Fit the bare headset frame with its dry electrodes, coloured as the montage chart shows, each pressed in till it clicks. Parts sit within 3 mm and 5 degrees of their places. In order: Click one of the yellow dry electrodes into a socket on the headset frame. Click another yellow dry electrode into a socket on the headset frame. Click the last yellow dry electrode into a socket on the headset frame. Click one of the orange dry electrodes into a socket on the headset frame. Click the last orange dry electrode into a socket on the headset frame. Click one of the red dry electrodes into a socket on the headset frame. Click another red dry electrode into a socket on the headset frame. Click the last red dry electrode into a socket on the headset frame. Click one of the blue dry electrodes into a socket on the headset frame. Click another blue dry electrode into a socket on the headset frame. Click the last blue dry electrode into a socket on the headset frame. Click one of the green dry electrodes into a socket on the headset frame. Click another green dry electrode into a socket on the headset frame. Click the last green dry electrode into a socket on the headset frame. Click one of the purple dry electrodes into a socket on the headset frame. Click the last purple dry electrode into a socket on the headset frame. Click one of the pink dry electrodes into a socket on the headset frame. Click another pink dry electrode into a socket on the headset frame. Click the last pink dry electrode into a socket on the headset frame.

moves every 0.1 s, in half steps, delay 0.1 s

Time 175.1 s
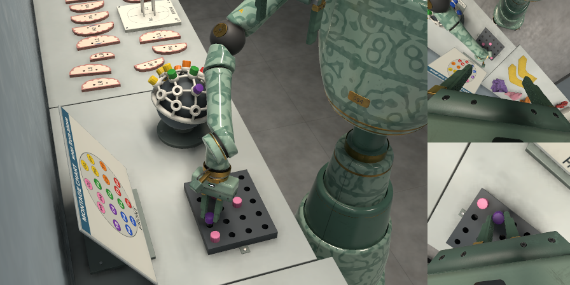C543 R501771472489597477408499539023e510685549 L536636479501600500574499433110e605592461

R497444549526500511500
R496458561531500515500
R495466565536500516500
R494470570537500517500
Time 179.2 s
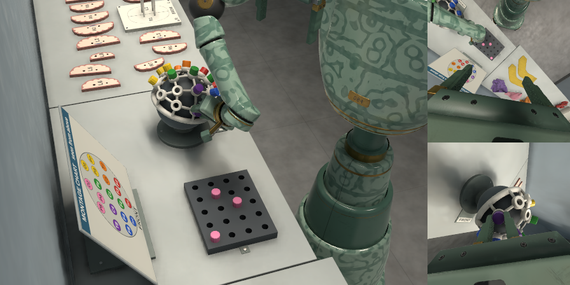C543 R491747548446553566428431497023e498668559 L537636480501600500574499433110e605592461

R500502503501500498510
R502502501501500498507
R501500498500502500506
hold
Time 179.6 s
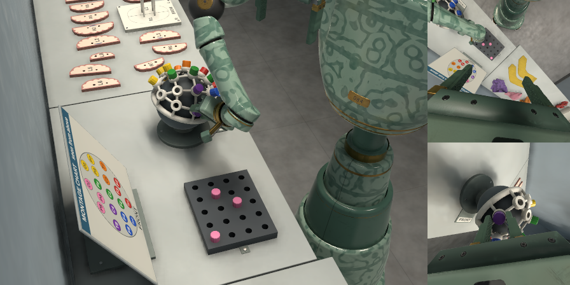C543 R491747548447553566428431497030e498669559 L536636480501600500574499433110e605592461

hold
hold
R502498497
R510490483
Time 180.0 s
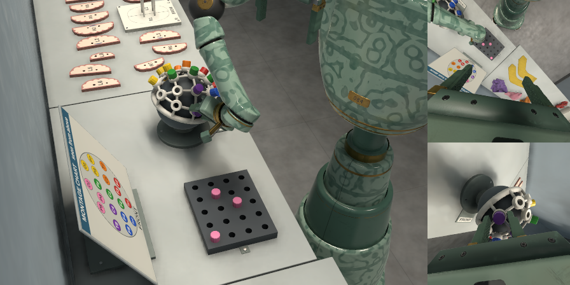C543 R491747547447553566428431497037e498668558 L537636480501600500574499433110e605592461

R520482462497500498500
R531482436489502492500
R539488422478504487500
R537500424470506483500
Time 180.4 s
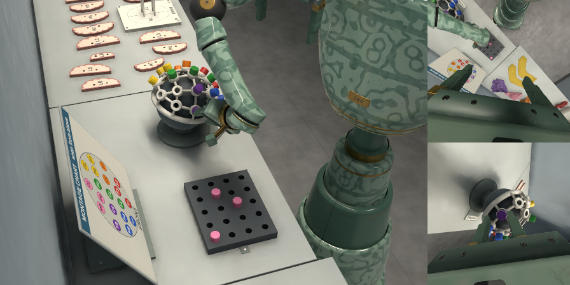C543 R496744537450559563425434502037e498666553 L537636479501600500574499433110e605592461

R536512432468506480500
R533520437468506480500
R533524437466506478500
R533528437467506477500
